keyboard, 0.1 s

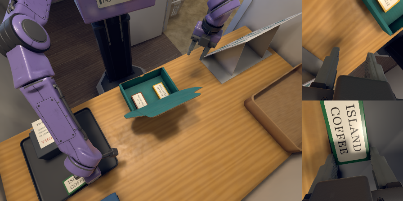R -185 676 15, -17 98 -12, -60 0 80, 55. L 221 507 457, -8 100 -4, -92 -6 39, 44. Base. Camera 713, 6 90 42, 100 -7 0

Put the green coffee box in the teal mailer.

R> r25 w1 x2
